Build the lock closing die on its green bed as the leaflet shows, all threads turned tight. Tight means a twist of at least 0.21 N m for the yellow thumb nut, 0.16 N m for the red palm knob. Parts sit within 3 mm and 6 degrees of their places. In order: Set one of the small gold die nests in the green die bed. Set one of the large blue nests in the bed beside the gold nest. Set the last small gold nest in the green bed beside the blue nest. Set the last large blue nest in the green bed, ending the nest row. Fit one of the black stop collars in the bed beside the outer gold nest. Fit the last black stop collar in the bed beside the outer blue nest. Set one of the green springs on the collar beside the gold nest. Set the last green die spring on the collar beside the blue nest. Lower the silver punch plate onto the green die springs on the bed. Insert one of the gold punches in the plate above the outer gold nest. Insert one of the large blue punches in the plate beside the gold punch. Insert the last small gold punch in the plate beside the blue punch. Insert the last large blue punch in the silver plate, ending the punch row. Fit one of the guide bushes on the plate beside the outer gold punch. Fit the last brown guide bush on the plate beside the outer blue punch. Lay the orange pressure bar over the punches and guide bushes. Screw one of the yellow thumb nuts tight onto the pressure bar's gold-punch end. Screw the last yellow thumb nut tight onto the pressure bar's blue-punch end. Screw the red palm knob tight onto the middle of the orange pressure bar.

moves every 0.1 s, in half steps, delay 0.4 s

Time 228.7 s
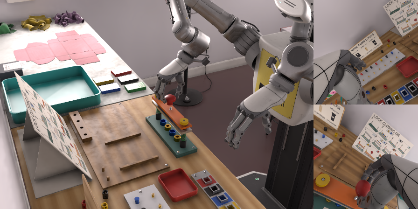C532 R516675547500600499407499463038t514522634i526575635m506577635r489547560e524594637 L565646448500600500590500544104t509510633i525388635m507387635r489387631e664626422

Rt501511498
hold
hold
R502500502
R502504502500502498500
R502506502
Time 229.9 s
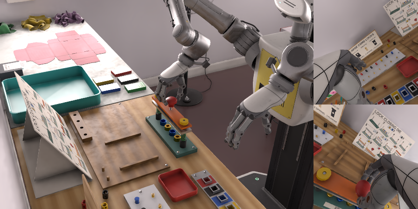C532 R517679548501600500407501464039t514521634i526575636m507577635r489547560e523596637 L565646448500600500590500544104t509510633i525388635m507387635r489387631e664626422

R501510504t501513498i499494499
R499510504t501515498i499493499m500495499
Rt502516497m500494499
R500508502t502516497
Rt502516497m500495499
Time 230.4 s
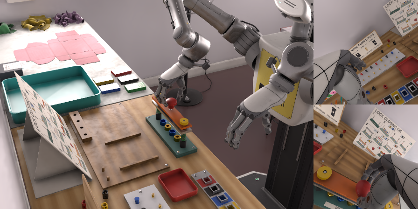C532 R517681548501600500407501464038t514521634i526575635m507576634r489547560e523596636 L565646448500600500590500544104t509510633i525388635m507387635r489387631e664626422

Rt502516497
R499504504t501516497i498493498
R499498504t501516497
R499492504t501516497
R500490502t501516497
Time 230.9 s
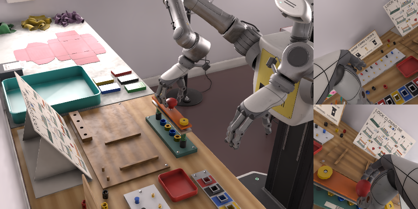C532 R517681548501600500407501464038t514521634i526575636m507576634r489547560e522597636 L565646448500600500590500544104t509510633i525388635m507387635r489387631e663626422

R502490502t501511498i499494499m500496499
Rt501511498
Rt501511499
Rt501511499
hold
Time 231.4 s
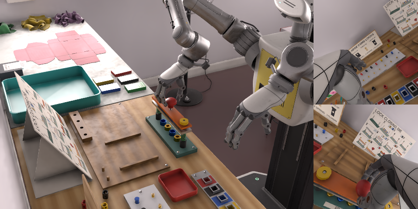C532 R516680548501600500407501464038t514522634i525575635m507576635r489547560e523596637 L565646448500600500590500544104t509510633i525388635m507387635r489387631e663626422

R502498502500500498500t501511498
R502496502502500492500t501511498
R500496502500502492500t501511498
R500500502499502496500t501511498
R502504502t501511498
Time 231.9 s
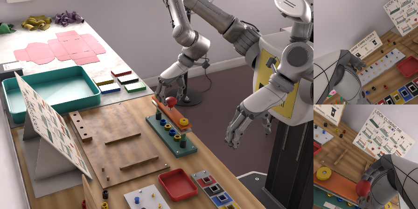C532 R516680548501600500407501464039t514521634i525576636m507577635r489547560e523596637 L565646448500600500590500544104t509510633i525388635m507387635r489387631e664626422

R502506502t500511498
R502506502t500511498
R502506502t500511498
R502508502t500511498
R502510502t500512498
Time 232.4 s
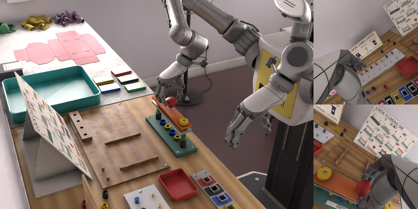C532 R517680548506600500407505465039t514521634i525576636m507577635r489547560e522597638 L565646448500600500590500544104t509510633i525388635m507387635r489387631e664626422

R500510502t500514498i499493499m501495499
Rt500515497
R500500502t501516497i499492498m500494499
Rt500516497m500495499
Rt500516497
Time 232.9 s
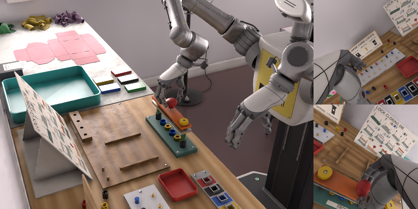C532 R517681548505600500407505465038t514521634i525575635m507576635r489547560e522598637 L565646448500600500590500544104t509510633i525388635m507387635r489387631e664626422

R501500504t500516497
Rt500515497
Rt500516497
R502500502t500516497
R502496502t500516497
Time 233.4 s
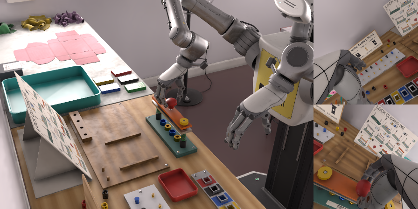C532 R517681548506600500407505465038t514521634i525575635m507576635r489547560e522598637 L565646448500600500590500544104t509510633i525388635m507387635r489387631e663626422

R502490502t500516497m500494498
R502488502t500511498i499495499m500496499
R502488502t500511498
Rt500511498
Rt500511498
Rt500511498
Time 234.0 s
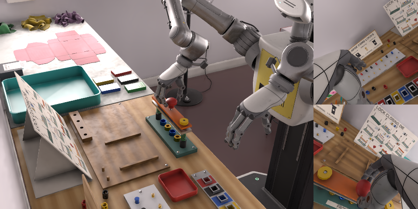C532 R517680548506600500407506465038t514522634i525575635m507576635r489547560e522598638 L565646448500600500590500544104t509510633i525388635m507387635r489387631e664626422

Rt500511498
Rt500511498
R501502504500500498500t500511498
R499504504t500511498
R499504504500500498500t500511498
R500504502t500511498
R502506502t500511498
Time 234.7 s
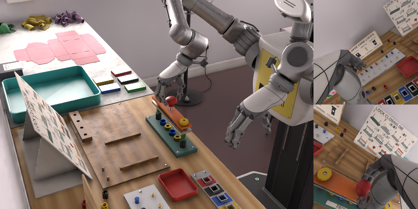C532 R517679548506600500407505465038t514522634i525576635m507577635r489547560e522597638 L565646448500600500590500544104t509510633i525388635m507387635r489387631e664626422

R502506502t500511498
R502506502t500511498
R502508502t500511498i500494499
R502510502t500513498m500495499
R500512502t500514498i499493499
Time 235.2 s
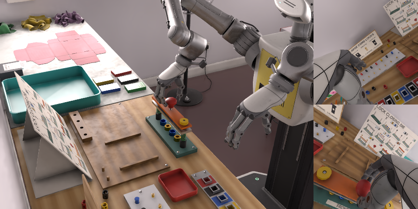C532 R516681548507600501407507465038t514522634i525576635m507577635r489547560e522598638 L565646448500600500590500544104t509510633i525388635m507387635r489387631e664626422

R500498502t500516497m500494498
Rt500515497i499492498
Rt500514497i499491498m500492497
Rt500515497
Rt500515497
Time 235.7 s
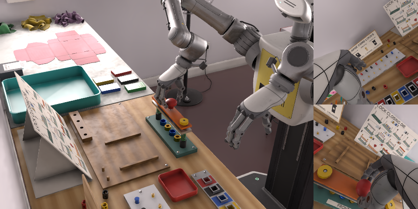C532 R516683548507600501407507465038t514522634i526576636m507577635r489547560e521599637 L565646448500600500590500544104t509510633i525388635m507387635r489387631e664626422

Rt500515497
R500496502t499510499i499494499m499495499
R500490502t500510499
R502486502t500511499
R504488503t500511498
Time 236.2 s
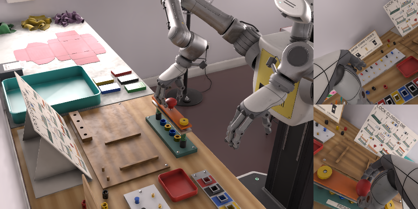C532 R517681548507600501407507465038t514522634i526576636m508577635r489547560e522599638 L565646448500600500590500544104t509510633i525388635m507387635r489387631e664626422

R502492502t500511498
Rt500511498
Rt500511498
Rt500511498
Rt500511498
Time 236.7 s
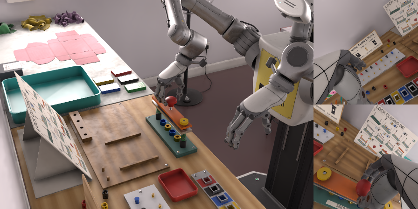C532 R516679548507600501407507465038t514522634i526576636m507577635r489547560e522598638 L565646448500600500590500544104t509510633i525388635m507387635r489387631e664626422

R502500502500500498500t500511498
R502504502501500494500t500511498
R500504502499500494500t500511498
R500504502t500511498
R502504502500500500500t500511498
R504506503t500511498
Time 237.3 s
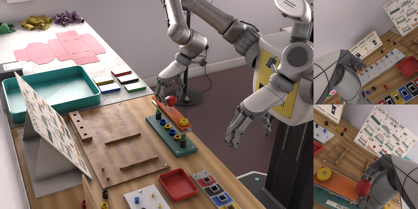C532 R516679548507600501407507465038t514522634i526576636m507577635r489547560e522598639 L565646448500600500590500544104t509510633i525388635m507387635r489387631e664626422

R502506502t499511498
R502506502t499511498
R502508502t499511498
R502508502t499511498
R502506502t499511498
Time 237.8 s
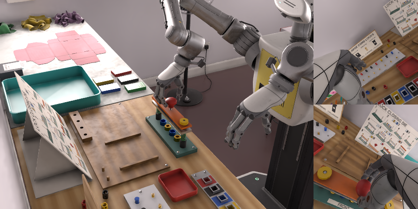C532 R516681548510599501407510465038t514522634i526576636m507577635r489547560e521599639 L565646448500600500590500544104t509510633i525388635m507387635r489387631e664626422

Rt499511498
Rt499511498
Rt499513498i499492498m501494498
Rt500514497m500493498
Rt500507499i499496499m500496499
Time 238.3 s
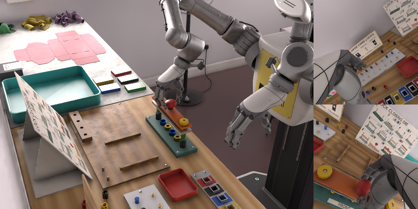C532 R516683548510599501407510465038t514522634i526576636m507577635r489547560e521600638 L565646448500600500590500544104t509510633i525388635m507387635r489387631e664626422

R502498502t500499500i500500501m499500500
R502496502i500501500m500501500
Rt500499500m500501500
R504498503499500506500t500499500i500501500m500501500
R505496505499500516500t500499500i500501500m500501500
R508494520499500518500t499495500i500505500m500505500r500500501
R512496545i500508499m500506500r500498505
R519498559t500497500i499506499r500497507e515496548
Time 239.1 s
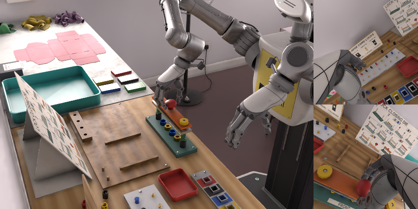C532 R516683548510599501407510465041t514520634i526578636m507579636r489547560e521600638 L565646448500600500590500544104t509510633i525388635m507387635r489387631e664626422

R530498557r500497507
R544498537500500500500t500501500i498493499r500499506
R555498513i500491499
R554498486i501490500
R544498462i501493500r500500501
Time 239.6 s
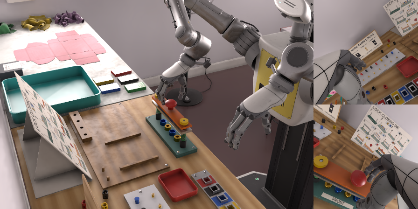C532 R519682557500600500406500465057t513516634i526593636m507585636r489544566e523598644 L565646448500600500590500544104t509510633i525388635m507387635r489387631e664626422

R530500449i502498500
R518502447e496488426
R500502445i501502501
R477504449i500503501m502510502
R459504468m502511502
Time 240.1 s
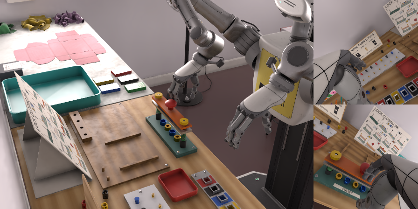C532 R531682556500600500406500466049t513517634i525582635m505583635r489543571e524595639 L565646448500600500590500544104t509510633i525388635m507387635r489387631e664626422

R449504492m501511502
R450502519m500511502
R461502543
R475500556m498501500
R482498560m498496499
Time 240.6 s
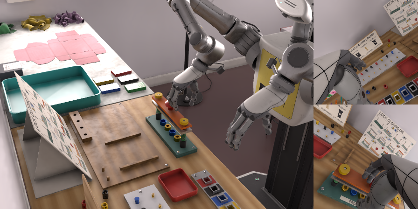C532 R527682543500600501406500465050t513517634i526584636m508581635r489543571e523594626 L565646447500600500590500544104t509510633i525388635m507387635r489387631e663626422

R499500559m499495499e514504556
R522500553i498491499m499495499
R542500537i499488499m500496500
R555498513i500487499m500497500
R554498486i501489499
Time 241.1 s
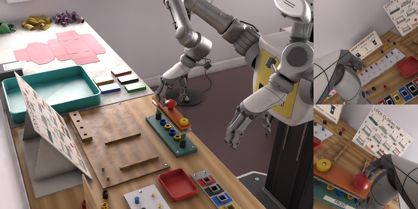C532 R518682553500600500406500465058t513517634i527592636m507591636r489543571e522598641 L565646448500600500590500544104t509510633i525388635m507387635r489387631e664626422

R542500463i501495500
R528500452i501502501
R518500449i501505501e496488428
R502502445
R479502449i500503500m502510502
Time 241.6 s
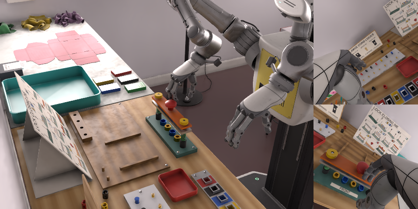C532 R528682559500600500406500465050t513517634i525580635m507585635r489543571e525596642 L565645449500600500590500544104t509510633i525388635m507387635r489387631e664626422

R459504468m502511502
R448502494m501510502
R449500521m500508501
R461500543m499505500
R473500556m498499500
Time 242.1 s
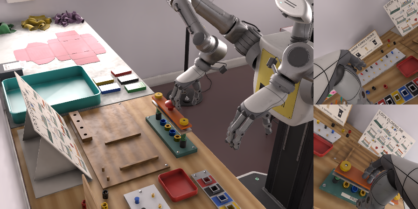C532 R530682544500600501406500465049t513517634i526584635m507580634r489543571e523593626 L565646448500600500590500544104t509510633i525388635m507387635r489387631e663626422

R482498560m498495500e510506565
R499500559i498495500m498494500
R522500555i498491500m499495499
R541500539i498487499
R554498515i500485499
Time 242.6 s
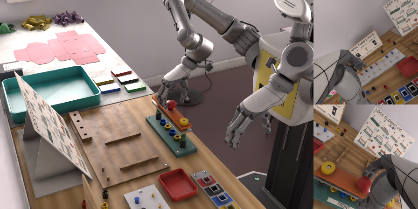C532 R520683550500600500407500464058t513517634i527589636m508593636r489543571e522598637 L565646448500600500590500544104t509510633i525388635m507387635r489387631e663626422

R554498486i501487499
R542500463i501495500
R527500454i501503501e496484428
R518500450i501506501
R502502447
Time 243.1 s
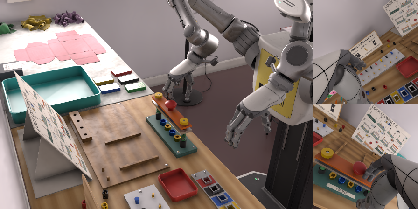C532 R525683561500600499406500466051t513517634i524583635m506585635r489543571e525597645 L565645449500600500590500544104t509510633i525388635m507387635r489387631e664626422

R477504451m502508502
R457504467m502509502
R449502492m502508502
R451500521m501508502
R461498545m499506501
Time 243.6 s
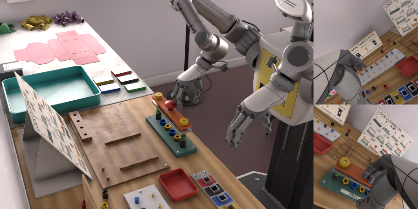C532 R532682547500600500406500465048t513517634i526584636m506579634r489543571e523593627 L565646448500600500590500544104t509510633i525388635m507387635r489387631e663626422

R474500560
R487500569m498495499e513506572
R476500550m498493499
R444500503i497488499m499495499
R447500469i498491499
